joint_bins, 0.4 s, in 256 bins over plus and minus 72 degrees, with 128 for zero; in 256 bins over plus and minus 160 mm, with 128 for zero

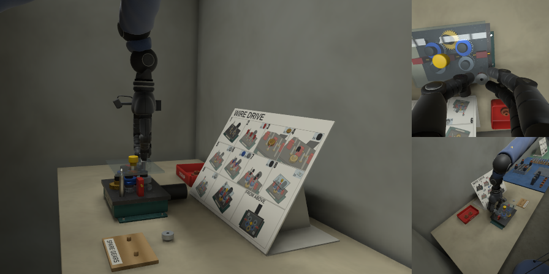R joints 119 27 -112 123 -70 17 105, 615 -62 134, 0 0 -100, 20 98 0, 23, tips 0 -23 177, 15 22 178, -15 22 178. Torso joints 603. Camera 341 -1029 323, 44 89 -14, 90 -44 3

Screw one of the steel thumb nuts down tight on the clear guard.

131 127 124 128 132 129 56 39 128 128 128 128 128 128 128 128 128 127
